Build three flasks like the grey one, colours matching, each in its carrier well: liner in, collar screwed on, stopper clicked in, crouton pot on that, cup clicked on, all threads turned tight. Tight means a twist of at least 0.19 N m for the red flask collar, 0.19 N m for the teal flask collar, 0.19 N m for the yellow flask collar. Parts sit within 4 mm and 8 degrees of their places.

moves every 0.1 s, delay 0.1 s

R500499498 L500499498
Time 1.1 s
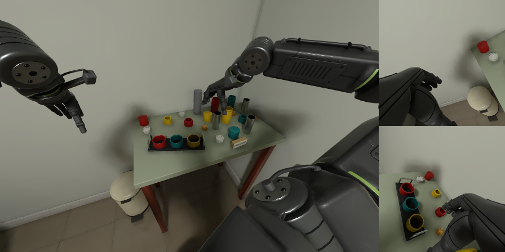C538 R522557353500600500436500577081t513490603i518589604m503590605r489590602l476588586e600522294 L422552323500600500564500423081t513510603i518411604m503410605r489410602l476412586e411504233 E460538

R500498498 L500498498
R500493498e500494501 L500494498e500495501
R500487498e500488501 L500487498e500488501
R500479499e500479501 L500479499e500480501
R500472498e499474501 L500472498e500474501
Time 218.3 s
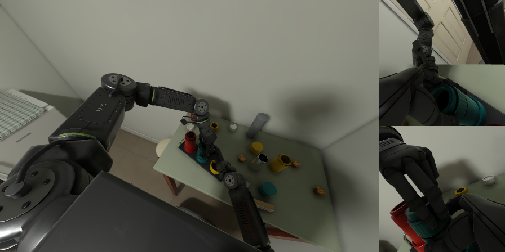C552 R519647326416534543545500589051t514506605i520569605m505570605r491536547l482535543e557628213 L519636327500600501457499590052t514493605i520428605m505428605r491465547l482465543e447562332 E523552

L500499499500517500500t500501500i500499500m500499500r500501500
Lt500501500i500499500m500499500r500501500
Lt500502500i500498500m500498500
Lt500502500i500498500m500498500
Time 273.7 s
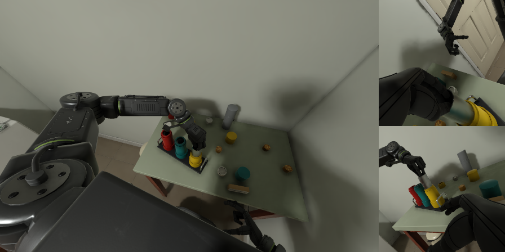C552 R534644257408534521522500598076t513495605i520583605m505584605r491534555l482533550e545605161 L508624320509600495421510561005t513468603i520450605m505452604r492466556l482467550e418570323 E523552

L497535501i501496501m500488505
L497535501t500521503m500487505
L497534501t500522503i501495501m500486506
L497532501t500522502m500485506
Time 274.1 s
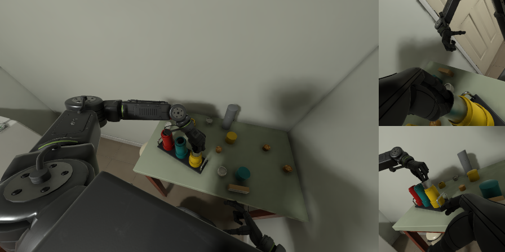C552 R534643257408534521522500598076t513495605i520583605m505584605r491534555l482533550e545605161 L508632321509600495421510561005t513470604i520451605m505453604r492466556l482467550e419573323 E523552

L497528501t501523502i501494501m501484506e506507501
Lt501523501i501493501m501483505
Lm501482505
Lt500524501i501492502m501481505
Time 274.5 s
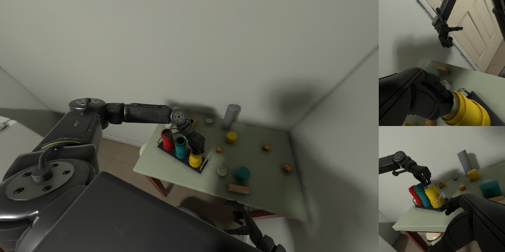C552 R534643257408534521522500598076t513495605i520583605m505584605r491534555l482533550e545605161 L508637321508600495421509561006t513470604i520451605m505453605r492466556l482467550e420575323 E523552

Lm501480505
Lt500525502i502491502m501479505
L498515501t500526502i502491502m501478505
Lt500527502i502490502
Lm500477506
R499500508 L498511501t500505502i501500501m500495503
R498499519500501500500 L498504501499501502500t501488496i499505498m500503499r500500499l501500499
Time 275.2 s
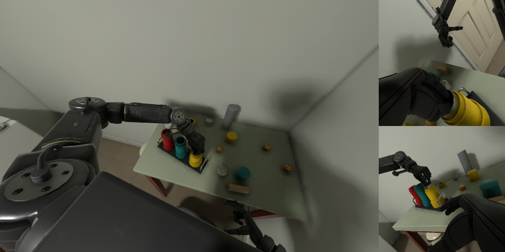C552 R534643257408534521522500598076t513495605i520583605m505584605r491534555l482533550e545605161 L508637321508600496421509561006t513470603i519451605m505453604r492466556l482467550e420574323 E523552

R495498536e511518519 L498494501t504471485i498514494m499512494r500500497l501500498
R493497553500502500500e518526530 L498482500500501502500t507461473i496520489m499519489
R491496565500503500500e517533542 L500470502t505473481i498513493m499512493r500500499
R490495571500504500500e513535551 L500462503501498501500t501502501i500496501m500488503r500500501
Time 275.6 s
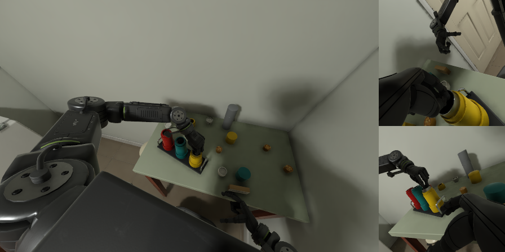C552 R532643267408534522523500597076t513495605i520583605m505584605r491534555l482533550e547609164 L507634320507600495422509562000t514452597i520456603m504464598r492466553l483467549e419574322 E523552

R489495574500504500500e515535557 L499467509500494501500t498540511i501471505m501462509l500500501
R488494575500504499500e520531561 L498478519500488501500t498551512i500464505m501459509r500500502
R488495576500504499500e522527564 L497492530500483501500t499547508i498469502l500500501
R489495575500504499500e522522566 L497504539500478501500t499527499i498483498m500484499l500500501
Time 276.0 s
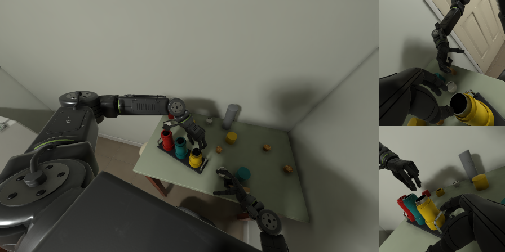C552 R529641290409534525526501596076t513495605i520583605m505584605r491534555l482533550e553620181 L507625324506600496418508556044t513485606i522429607m505429607r492466555l482467549e417569322 E523552

R491495568500504499500e518517561 L497511544501475501500t499512498
R492496555e516511552 L497515546501474501500
R495497538e513506537 L497516547501473502500i500499500
R497498522501502500500e508503522 L497517546501473502500
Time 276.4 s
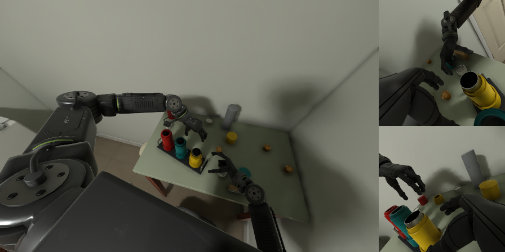C552 R526640309410534528530500596076t513495605i520583605m505584605r491534555l482533550e559626198 L506628337506600497406506534072t512503604i520418605m505418605r492466555l482467550e416569321 E523552

L497517547501473502500
L497517547501473502500
L497517547501473502500
L498517547501473502500
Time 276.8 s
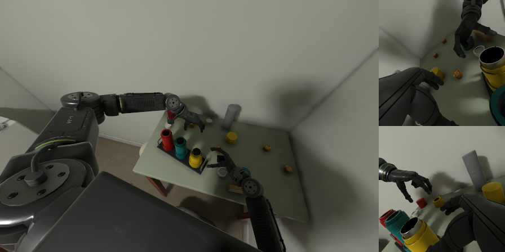C552 R525640314410534529531500595076t513495605i520583605m505584605r491534555l482533550e561627204 L505633350504600498401505510073t512503604i520418605m505418605r492466555l482467550e418570322 E523552

L498517547501473502500
L498516548501473502500
L498516548501473502500
L497516548501473501500e522504508
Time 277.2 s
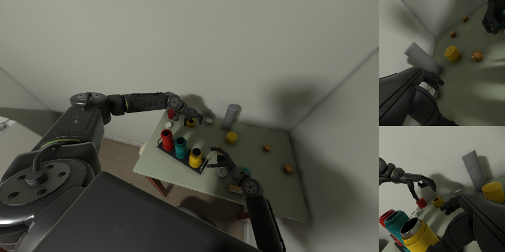C552 R525640314411534529531500595076t513495605i520583605m505584605r491534555l482533550e561627204 L505638364502600499402502482073t512503604i520418605m505418605r492466555l482467550e422571323 E523552

L497519547501473501500
L498523545501474501500
L498526538501478501500
L499530527500484501500
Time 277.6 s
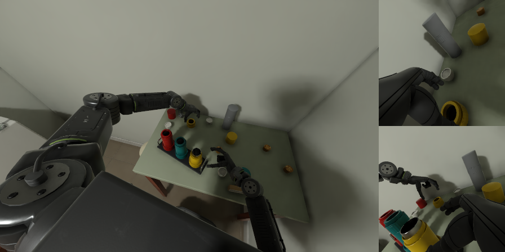C552 R525640314411534529531500595076t513495605i520583605m505584605r491534555l482533550e561627204 L504645380501600500412501452073t512503604i520418605m505418605r492466555l482467550e429573326 E523552

L499526515
L500518506
L500508502501498501500
hold
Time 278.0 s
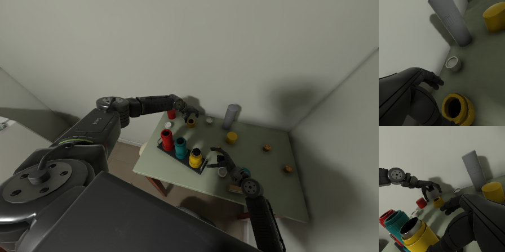C552 R525640314411534529531500595076t513495605i520583605m505584605r491534555l482533550e561627204 L503652386501600499418500443073t512503604i520418605m505418605r492466555l482467550e435578326 E523552

hold
hold
hold
hold
L501499498
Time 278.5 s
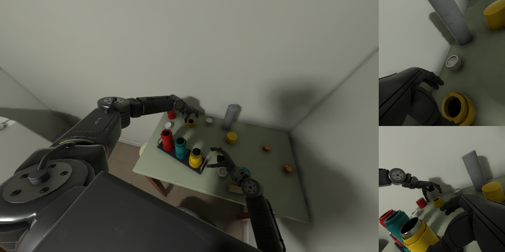C552 R525640314411534529531500595076t513495605i520583605m505584605r491534555l482533550e561627204 L503653386500600500418500443073t512503604i520418605m505418605r492466555l482467550e436578326 E523552

R501500498
L502499498
L501499498
L501499498
hold
R500499499
hold
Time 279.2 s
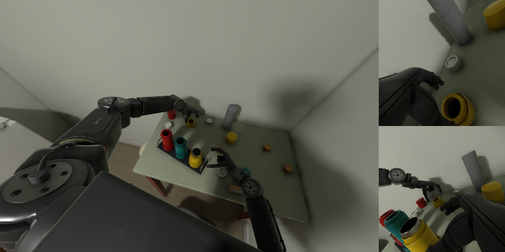C552 R526640313411534529531500595076t513495605i520583605m505584605r491534555l482533550e561627204 L503653386500600500418500443073t512503604i520418605m505418605r492466555l482467550e436578326 E523552

R499499500 L500501499
R493501502 L499509499
R485504505e497502508 L498519499t500496500i500503500m500503500
R477507507e498502512 L498527499t500494500i500505500m500505500
R472509509e501502514 L498529500t500494500i500505500m500505500
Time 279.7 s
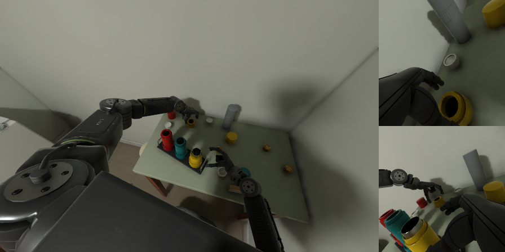C552 R523641315411534529531500595076t513495605i520583605m505584605r491534555l482533550e560627204 L503656386500600500418500443069t512501604i520420605m505419605r492466555l482467550e437579326 E523552

R470511509e501501515 L500522499t500494500i500505500m500505500
R470511509e500501516 L500513499500501500500t500494500i500505500m500505500
R471511507e501501516 Lt500494500i500505500m500505500
R475509506e501501515 Lt500495500i500505500m500505500
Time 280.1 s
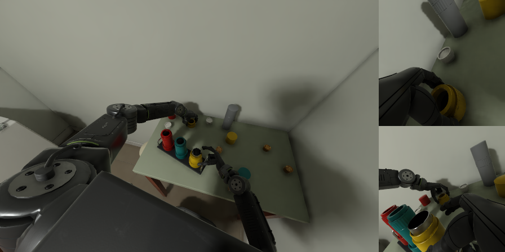C552 R514644318410534529531500595076t513495605i520583605m505584605r491534555l482533550e560627208 L503663386500600499418500443056t512494604i520426605m505426605r492466555l482467550e441584324 E523552

R482506504e501501511 Li500502500m500502500
Re501500507 Lt501485499i499507500m500506499r500500498l500500498
Lt502474496i499511499m500511498
Lt502471495i499514499m500513498r500500497
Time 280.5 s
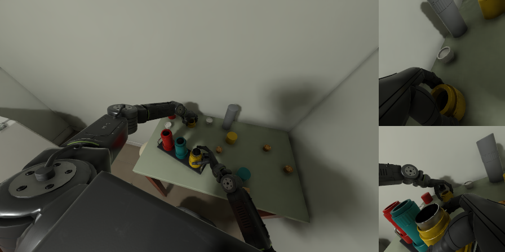C552 R509646319411534529531500595076t513495605i520583605m505584605r491534555l482533550e560627212 L503663386500600500417500444053t513493604i520427605m505427605r492466554l482467549e441584324 E523552

Lt502471495i499515499m500515498l501500498
Lr500500498
Rt500502500i500497500m500497500 L500497498m500515497r500500498l501500498
Rt500504500i500494500m500494500 L500488498t502471494r500500498l500500498
R500500499500501500500 L500477496
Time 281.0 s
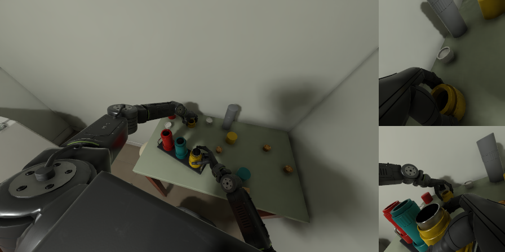C552 R509646319411534529531500595075t513495605i520583605m505583605r491534555l482533550e560627212 L503663386500600500417500444052t512492604i521428605m505428605r492466552l483467547e441584324 E523552

Rt500503499i500495500m500494500 L501460489501499500500r499500498l500500498e476471507
Rt500503499i500495500m500495500 L502448478
Rt500504500i500494500m500495500 L502444465500498500500
R501499498t500506500i500495500m500495500 L503446453r500499499l500499499
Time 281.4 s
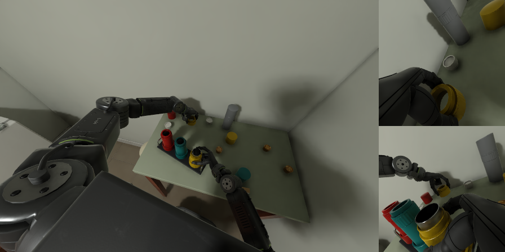C552 R509646319411534530532500595062t513501604i520574605m505575605r491534555l482533550e560627212 L503652383500600500418500443052t513492604i521428605m505428605r492467549l482467544e435578326 E523552

Rt500506500i500495500m500495500 L504453443499497500500
Rt500505500i500495500m500495500 L506459436500497500500
Rt500505500i500498500m500498500 L506466432500497500500
Rt500516500i499493500m500494500r500500498l500500499 L507470429500497500500r500499499l500499499
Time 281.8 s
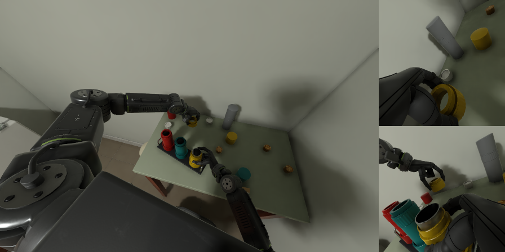C552 R509646319411534530532500595054t513504604i520571605m505571605r491534555l482533550e560627212 L504638367500600500419500441052t513492604i521428605m505428605r492466548l482466544e423569324 E523552

Rt501526497i499489499m500489498l501500498 L507474428500497500500
Rt502529496i499486499m500487498r500500497 L507476427500496500500
Rt502529495i499485498m500486497l501500498 L506478427e491500495
Rr500500498l500500498 L507479427499497499500
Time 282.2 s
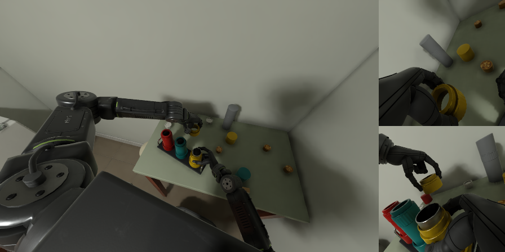C552 R509646319411534530532500595052t513506605i520570605m505571605r491534553l483533548e560627212 L506630346500600501421500438051t513492604i521428605m505428605r492465547l482465543e416568321 E523552

Ri499485498r500500498l500500498 L506484429499497499500i497516498r500499499
Rm500486497r500500498l500500498 L506490434499497500500
L505500448
Rr500500498l500501498 L504508464
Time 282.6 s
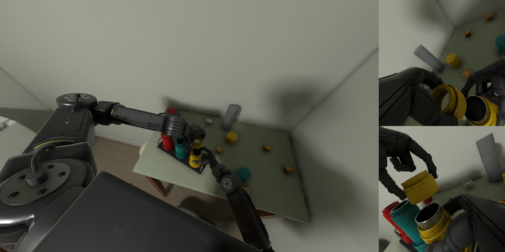C552 R509646319411534530532500595051t513506605i520570605m505571605r492533551l482533546e560627212 L508626326500600500424500436051t513492604i521428605m504428605r492464547l482465543e415570320 E523552

L502510480500499500500
hold
Rr500501498l500501499
hold
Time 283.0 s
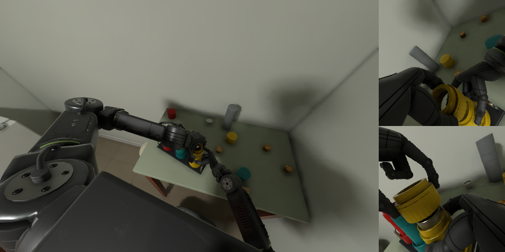C552 R509646319411534530532500595051t513506605i520570605m505571605r492533549l482534544e560627212 L508628319500600500424500435051t513492604i521428605m504428605r492464547l482465543e417574320 E523552

L500500498499500500500
L501499498
hold
hold
L500504499501500500500
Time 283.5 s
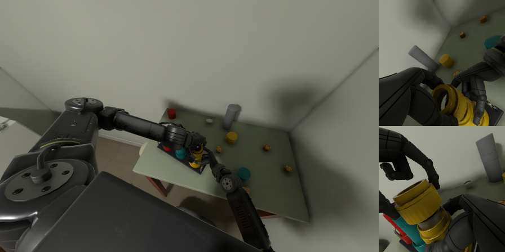C552 R509646319411534530532500595051t513506605i520570605m505571605r492534548l482535543e560627212 L508628319500600500424500435051t513492604i521428605m504428605r492464547l482465543e417574320 E523552

L499508499502500500500t502473495i498514499m501513498
L499512499
L500514499t502474495m501512498
L500514499
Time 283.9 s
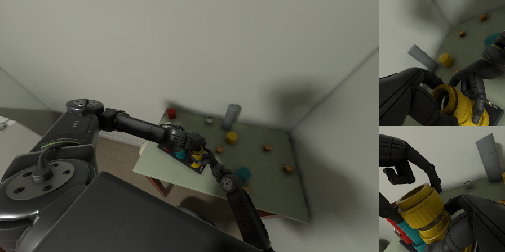C552 R509646319411534530532500595051t513506605i520570605m505571605r492534548l482535543e560627212 L508631319500600501424501435052t513492604i521428605m505428605r492464547l482465543e417575320 E523552

L501514499500502500500
L500510499500511499500t501475496i497514499
L500505499500523499500e491485500
L500502499500540500500
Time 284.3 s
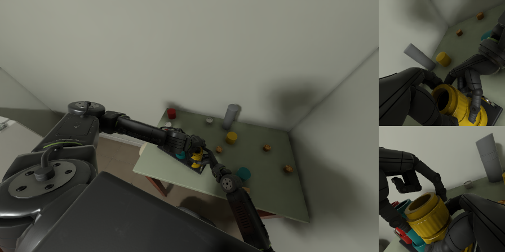C552 R509646319411534530532500595051t513506605i520570605m505571605r492534548l482535543e560628212 L508635319501600501421501438052t513492604i520428605m505428605r492464547l482465543e417577319 E523552

L499502499500554501500
L500502500500561500500
L500501501499562499500
L500501502500560499500
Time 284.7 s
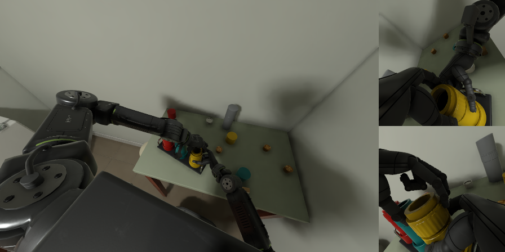C552 R509646320411534530532500595051t513506605i520570605m505570605r492534548l482535543e560628212 L508635319499600501402500479052t512492604i520428605m504428605r492464547l482465543e415568321 E523552

L501500503500559499500
L501500502500560499500
L502500501499564499500
L502500500498567499500e541512514
